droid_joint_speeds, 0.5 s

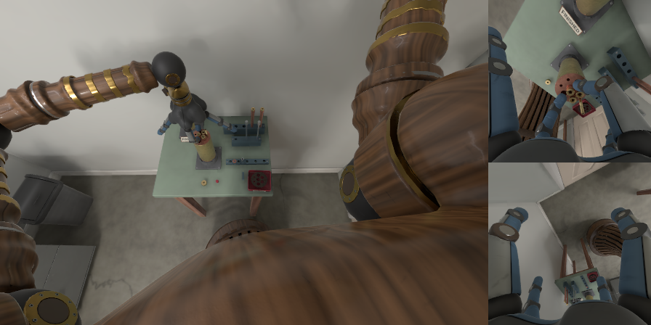R joints 30 107 84 116 72 87 -57, 108 -751 427, 0 0 -100, 0 100 0, 195, tips 0 -110 179, 109 0 179, 0 109 179, -109 0 179. L joints 28 83 -95 116 -98 87 68, 546 -9 223, -1 -2 -100, 94 -35 0, 25, tips 0 23 179, 142 0 161, 0 -22 179, -146 0 158. Torso joints 466. Base. Camera 94 -26 828, 39 -16 -91, -37 -93 0

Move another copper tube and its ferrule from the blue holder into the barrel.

[0.00, 0.00, 0.00, -0.01, 0.00, 0.00, 0.01, 0.00, 0.000, 0.000, 0.000, 0.000, 0.000, 0.000, 0.000, 0.000, 0.000, 0.000, 0.000, 0.000, -0.20, 0.13, 0.18, -0.15, 0.20, 0.10, 0.18, 0.86, 0.000, 0.000, 0.000, 0.000, 0.000, -0.002, 0.000, 0.000, 0.000, 0.000, 0.000, 0.000, 0.000, 0.000, 0.000, 0.000]
